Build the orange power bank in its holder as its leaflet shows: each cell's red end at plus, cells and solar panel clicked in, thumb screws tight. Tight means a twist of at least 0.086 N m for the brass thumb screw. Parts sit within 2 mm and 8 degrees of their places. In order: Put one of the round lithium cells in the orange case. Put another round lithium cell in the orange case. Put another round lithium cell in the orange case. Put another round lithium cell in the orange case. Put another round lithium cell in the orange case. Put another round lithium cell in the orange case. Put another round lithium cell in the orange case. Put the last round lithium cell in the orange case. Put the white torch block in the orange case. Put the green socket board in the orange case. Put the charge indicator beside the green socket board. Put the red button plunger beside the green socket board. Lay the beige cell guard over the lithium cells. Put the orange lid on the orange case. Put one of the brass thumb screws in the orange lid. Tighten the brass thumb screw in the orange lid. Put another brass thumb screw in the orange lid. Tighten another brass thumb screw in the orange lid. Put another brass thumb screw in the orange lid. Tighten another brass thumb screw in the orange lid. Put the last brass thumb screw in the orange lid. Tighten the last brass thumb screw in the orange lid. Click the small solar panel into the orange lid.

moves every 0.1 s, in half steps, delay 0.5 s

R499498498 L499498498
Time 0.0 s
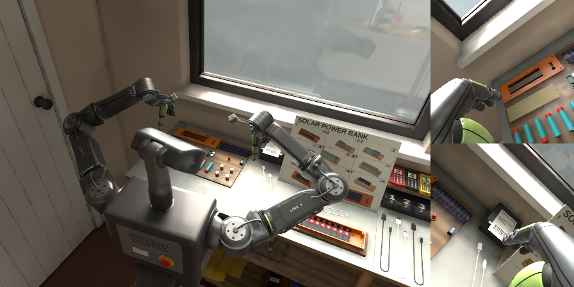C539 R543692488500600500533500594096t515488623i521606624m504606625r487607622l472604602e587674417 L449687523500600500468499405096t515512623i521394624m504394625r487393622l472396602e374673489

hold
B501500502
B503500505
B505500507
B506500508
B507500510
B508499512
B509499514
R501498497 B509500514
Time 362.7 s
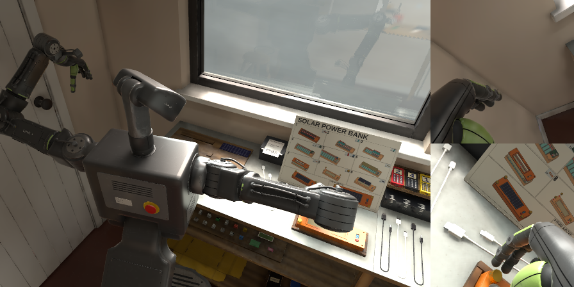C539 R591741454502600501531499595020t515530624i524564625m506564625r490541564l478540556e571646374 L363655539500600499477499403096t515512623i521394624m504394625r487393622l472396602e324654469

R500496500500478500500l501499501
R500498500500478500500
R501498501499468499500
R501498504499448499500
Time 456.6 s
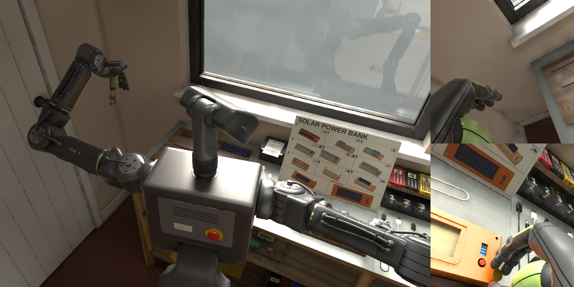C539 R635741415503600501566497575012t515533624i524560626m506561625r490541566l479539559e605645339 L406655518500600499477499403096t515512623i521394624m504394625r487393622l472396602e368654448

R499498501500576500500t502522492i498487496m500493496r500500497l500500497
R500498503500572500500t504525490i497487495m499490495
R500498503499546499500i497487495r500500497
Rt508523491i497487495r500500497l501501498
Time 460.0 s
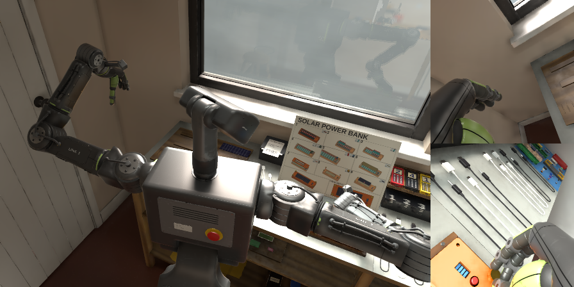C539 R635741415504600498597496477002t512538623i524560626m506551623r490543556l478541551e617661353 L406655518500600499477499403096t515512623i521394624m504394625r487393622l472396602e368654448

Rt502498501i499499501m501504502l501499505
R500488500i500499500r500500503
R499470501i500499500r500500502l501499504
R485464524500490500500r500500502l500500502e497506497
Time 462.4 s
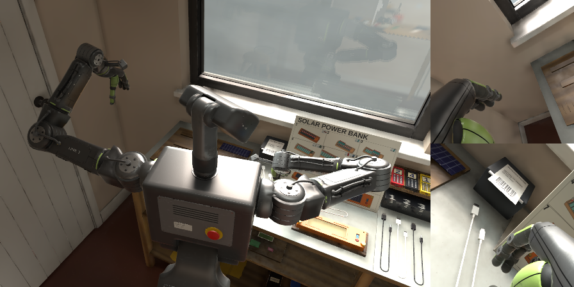C539 R561735490502600502522498598022t515528625i524565625m507565625r490540566l478539560e617664430 L406655519500600499477499403096t515512623i521394624m504394625r487393622l472396602e368655448

R444520515501472501500e466508534
R472520506501486501500e479514519
R490508502501494501500
R501502499
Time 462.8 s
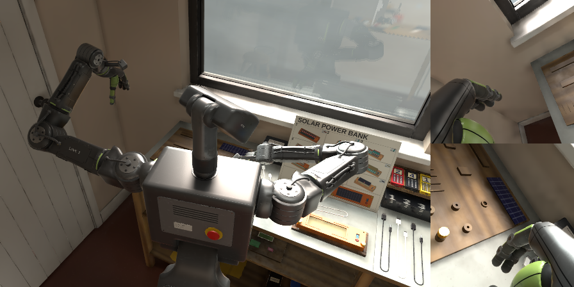C539 R535735500501600502478498598022t515528625i524565625m507565625r490540566l478539560e605663447 L406655519500600499477499403096t515512623i521394624m504394625r487393622l472396602e368654448

hold
hold
hold
hold
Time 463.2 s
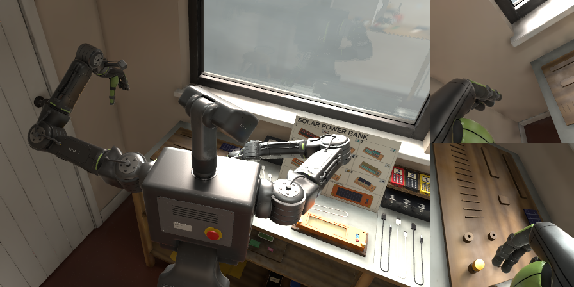C539 R523739503501600502460498592022t515528625i524565625m507565625r490540566l478539560e599665452 L406655519500600499477499403096t515512623i521394624m504394625r487393622l472396602e368654448

R503496497
hold
hold
hold
R484506499
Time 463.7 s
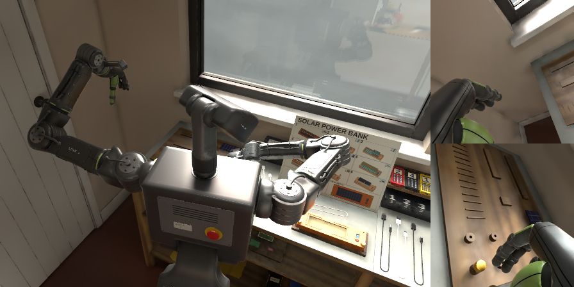C539 R524739503501600503460498591022t515528625i524565625m507565625r490540566l478539560e600665451 L406655519500600499477499403096t515512623i521394624m504394625r487393622l472396602e368654448

R470514499
R472522500
R483522500
R493514499
R499504499
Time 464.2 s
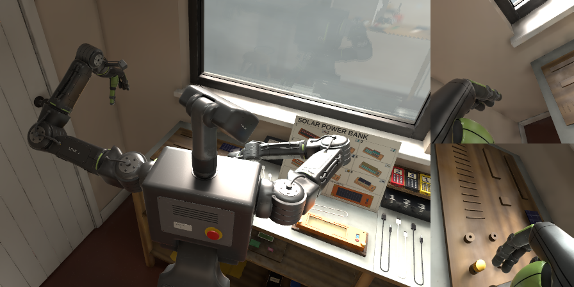C539 R524739503501600503460498592022t515528625i524565625m507565625r490540566l478539560e599666452 L406655519500600499477499403096t515512623i521394624m504394625r487393622l472396602e368654448

hold
hold
Rt500506500i500496500m500495500
hold
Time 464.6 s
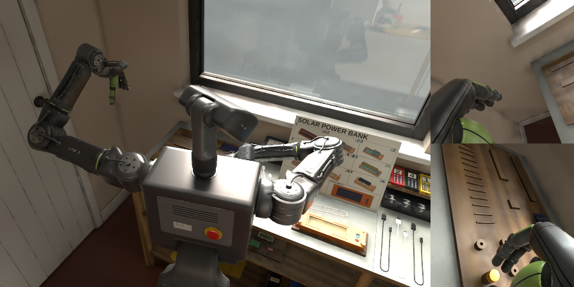C539 R518744503501600502460498591022t515528625i524565625m507565625r490540566l478539560e595670454 L406655519500600499477499403096t515512623i521394624m504394625r487393622l472396602e368654448

Rt500506500i500496500m500495500
Rt500506500i500496500m500494500
Rt500506500i500496500m500495500
Rt500501499i500495500m500499499
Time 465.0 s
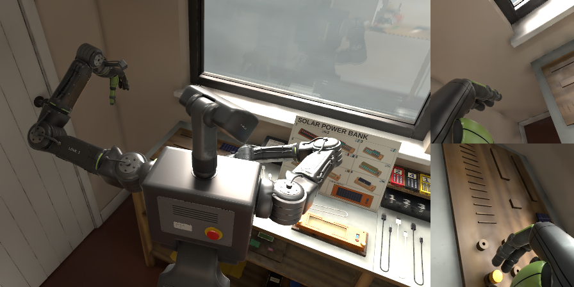C539 R518744503501600503460498591020t515529625i524565625m507564625r490540566l478539560e595670455 L406655519500600499477499403096t515512623i521394624m504394625r487393622l472396602e368654448

Rt501506498i499499500m499498499
Rt501510497i499498499m499496498r500500498l500500498
Rt501513496i499497498m499494498r500500497l501500497
Rt501510497m500495498
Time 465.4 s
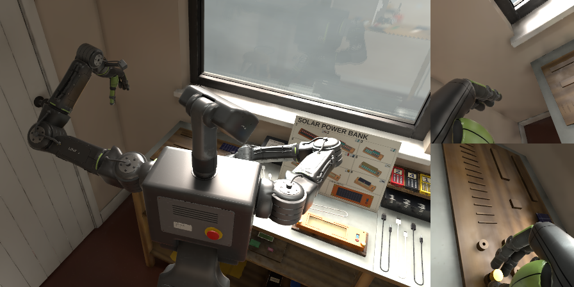C539 R518744503501600503460498591010t515534626i524560625m507558626r490540566l478539560e595670455 L406655519500600499477499403096t515512623i521394624m504394625r487393622l472396602e368654448

Rr500500497l501501497
Rr500500497
Rl500500498
Rr500500497l500500498
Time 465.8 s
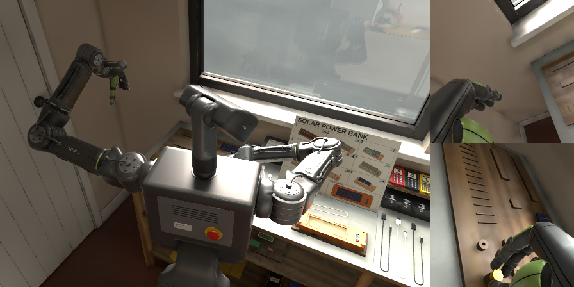C539 R518744503501600503460498591008t515536625i524560626m506558625r490540564l479539558e595670455 L406655519500600499477499403096t515512623i521394624m504394625r487393622l472396602e368654448

Ri499495498l500500498
R500494497t501510497r500501497l500501498
R500480497l500501498
R504464496r500501498l500501498
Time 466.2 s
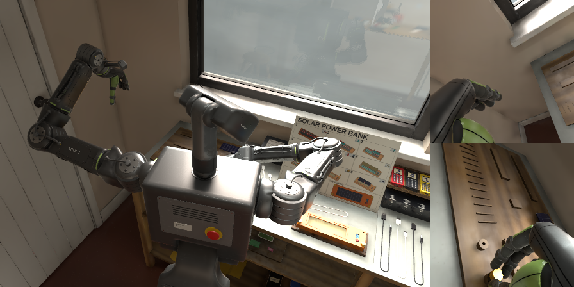C539 R518744503501600503460498591008t515536625i524560625m506557625r490540561l479540555e595670455 L406655519500600499477499403096t515512623i521394624m504394625r487393622l472396602e368654448

R521454487501492501500r500501499e524456484
R544454473501480501500t501511497l500501499e546450464
R575470455500466500500i499494499m500495498r499501499e569450433
R596490443500454500500t501512496r499501499
R589498447500458500500i498494498
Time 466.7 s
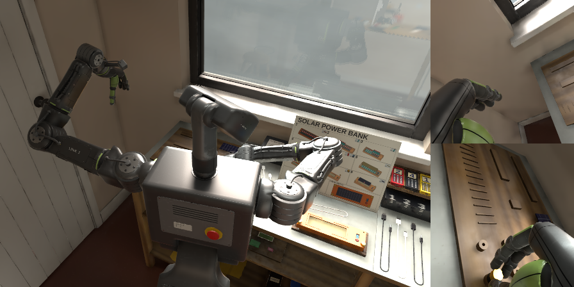C539 R518742503501600503460498591007t515536625i524560625m506557625r490541558l478541552e596668454 L406655519500600499477499403096t515512623i521394624m504394625r487393622l472396602e368654448

R570500457499466501500r500501499
R560498461499468501500
R561498467500472500500
R558498470501474499500e528500446
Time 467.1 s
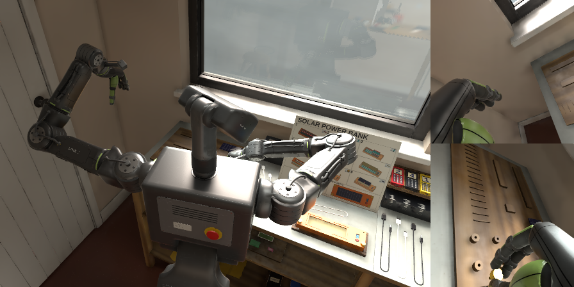C539 R529734496500600503443498582007t515536625i524560625m506557625r490542556l478542551e609657441 L406655519500600499477499403096t515512623i521394624m504394625r487393622l472396602e368654448

R556498468501474499500e538540433
R555500467500474500500e536556429
R563500464500470500500e528554432
R583500450499458499500e523544425
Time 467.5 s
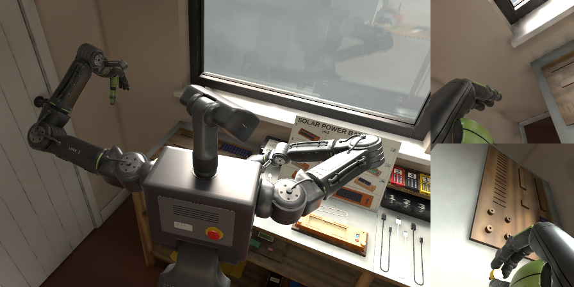C539 R545734487498600502424497564007t515537624i524560625m507558625r490543556l478542551e615647430 L406655519500600499477499403096t515512623i521394624m504394625r487393622l472396602e368654448

R603498438500450500500e518528425
R607500434500448500500e511516438
R608500435500446500500e507506453
R607500437499446499500
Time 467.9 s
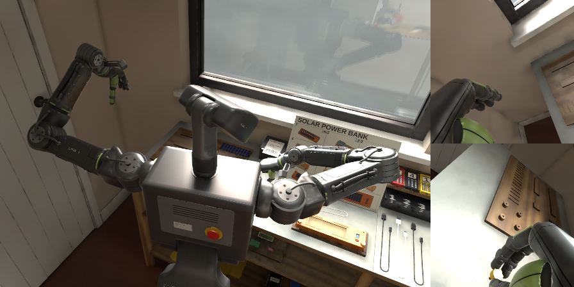C539 R557734481498600502413497549007t515537624i524560625m507558625r490543556l478542551e623657415 L406655519500600499477499403096t515512623i521394624m504394625r487393622l472396602e368654448

R610500434497444497500
R608500435497446497500
R608502435499446499500
R610502434499444496500
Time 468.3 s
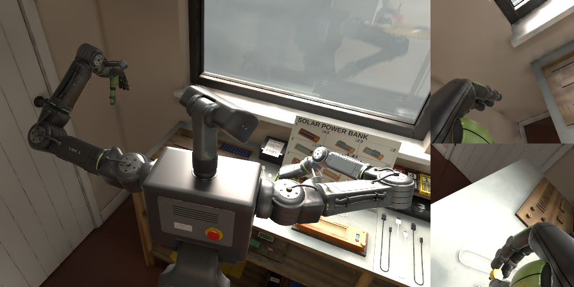C539 R578734468497600501401497514007t515537624i524560625m507558625r490543556l478542551e626661401 L406655519500600499477499403096t515512623i521394624m504394625r487393622l472396602e368654448

R608502435499446496500e501496496
R610500437499446496500e501496499
R607500440499448496500e501498501
R600500441497450494500e501500501
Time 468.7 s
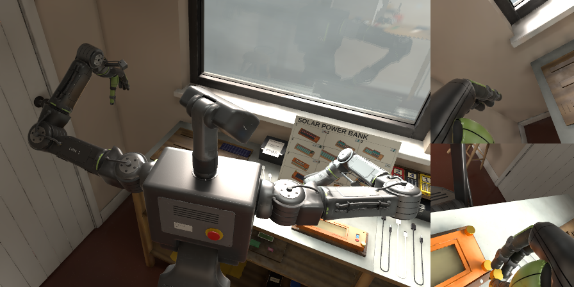C539 R602734454496600499403496474007t515537624i524560625m507558625r490543556l478542551e627662395 L406655519500600499477499403096t515512623i521394624m504394625r487393622l472396602e368654448

R583504450497458494500e501498499
R559512466499470496500
R535514481499480496500
R517508491
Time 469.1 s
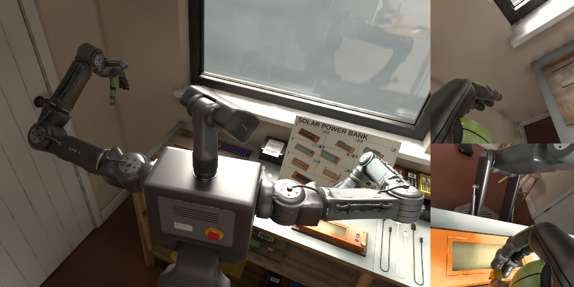C539 R625734440496600498421496439007t515537624i524560625m507558625r490543556l478542551e627662393 L406655519500600499477499403096t515512623i521394624m504394625r487393622l472396602e368655448

R506502497
R500500500499500499500
hold
hold
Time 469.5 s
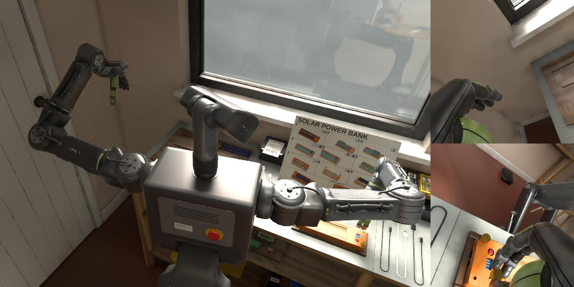C539 R640736431497600497440496420007t515537624i524560625m507558625r490543556l478542551e627662393 L407655518500600499477499403096t515512623i521394624m504394625r487393622l472396602e368654448

hold
hold
R497498500
hold
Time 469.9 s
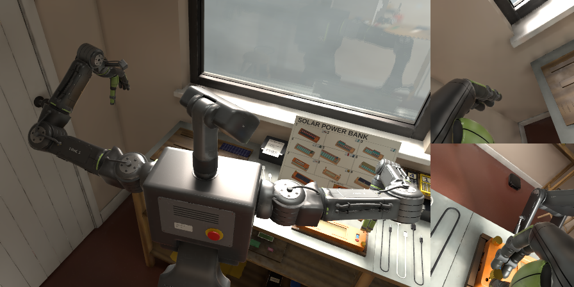C539 R642737430498600496442496419007t515537624i524560625m507558625r490543556l478542551e627662394 L406655518500600499477499403096t515512623i521394624m504394625r487393622l472396602e368654448

hold
hold
R500504500500500503500t501510497i499493498m499494497
R501512501501500504500
R501514501500500503500
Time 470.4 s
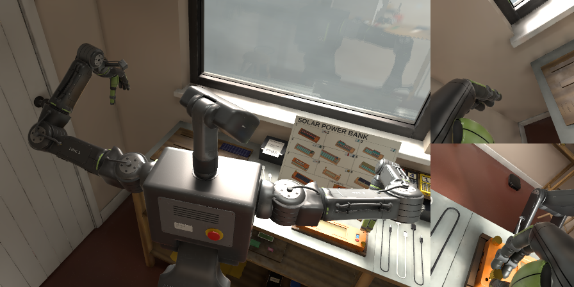C539 R642737431499600496442496419007t515537624i524560625m507558625r490543556l478542551e627662394 L407655519500600499477499403096t515512623i521394624m504394625r487393622l472396602e368654448

R500510500
R499506499
hold
hold
Rm500496499
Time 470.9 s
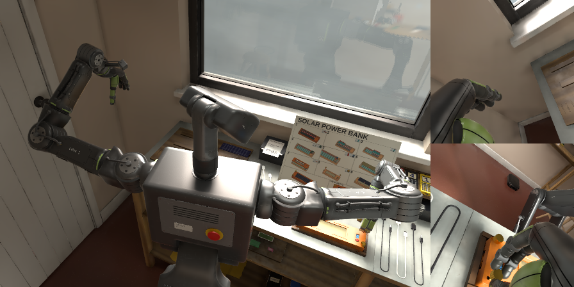C539 R642739431497600496442495419007t514536625i524560625m506557625r490543556l478542551e627663395 L407655518500600499477499403096t515512623i521394624m504394625r487393622l472396602e368654448

R501502499
R501494499
R500486497
R500488497
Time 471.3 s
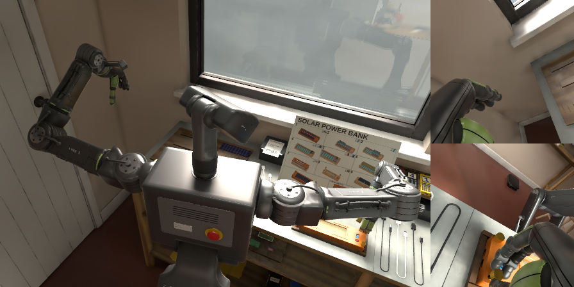C539 R642739431497600496442495419007t514536624i524560625m506557625r490543556l478542551e627663396 L406655518500600499477499403096t515512623i521394624m504394625r487393622l472396602e368654448

hold
hold
hold
R500502500497500500500
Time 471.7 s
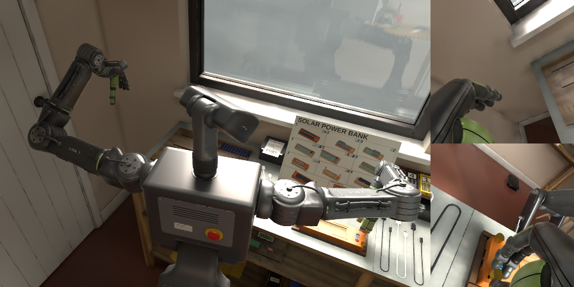C539 R642738431497600496442495419007t514536624i524560625m506557625r490543556l478542551e627663395 L407655519500600499477499403096t515512623i521394624m504394625r487393622l472396602e368655448

R500506500496500501500
R499508499
R499508499
hold
hold
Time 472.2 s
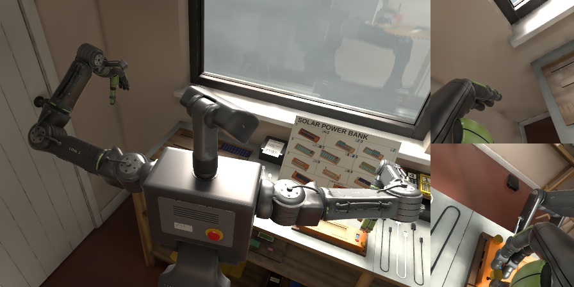C539 R642738431497600496442495419007t514536624i524560625m506557625r490543556l478542551e627663395 L406655518500600499477499403096t515512623i521394624m504394625r487393622l472396602e368654448

hold
hold
Re500492508
Re499488510
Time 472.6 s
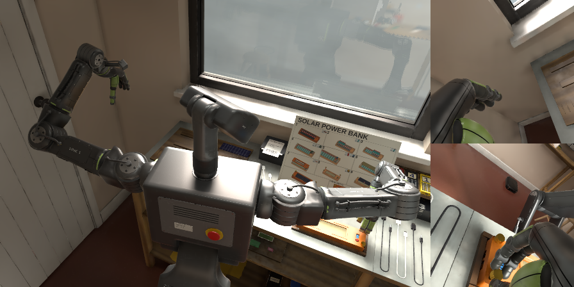C539 R642740431496600494442493419007t514536624i524560625m506557625r490543556l478542551e627663397 L407655519500600499477499403096t515512623i521394624m504394625r487393622l472396602e368654448

R501498499499502499500e499486510 Le501500501
R501500499499520499500e499490507
R503500500500540500500
R503504497500550500500
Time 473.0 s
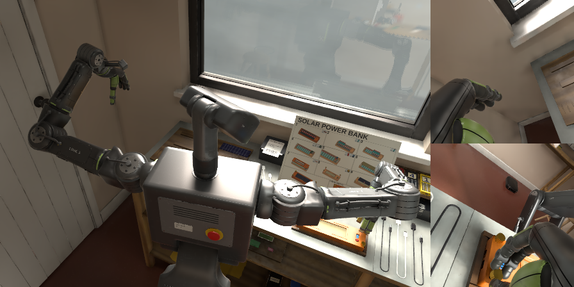C539 R642740431496600494442493419007t514536624i524560625m506557625r490543556l478542551e627663397 L407655519500600499477499403096t515512623i521394624m504394625r487393622l472396602e368654448

R503502497500552500500
R503500497501552499500t501510497i498492497
R501502499501554499500
R503502497501570499500
